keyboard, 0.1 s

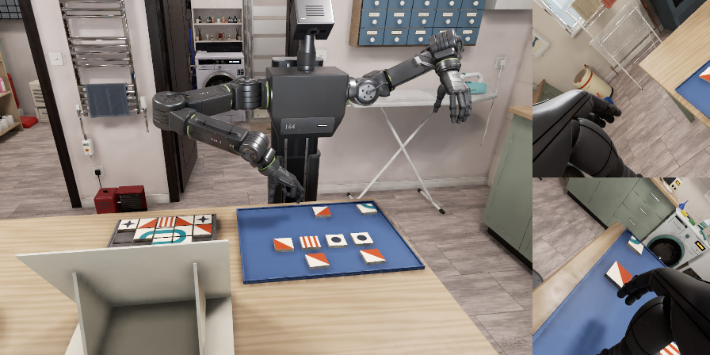R 58 545 975, -3 100 1, 100 3 9, 68, tips 12 -1 105, 20 80 106, 5 79 105, -8 34 55, -18 33 50. L 504 288 1005, 0 100 0, -13 0 99, 81, tips 13 10 103, 18 -89 104, 3 -90 105, -11 -90 102, -24 -88 86. Base. Camera 1475, 0 44 90, 100 0 0

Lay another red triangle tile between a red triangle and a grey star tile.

R> d22 f3 w3
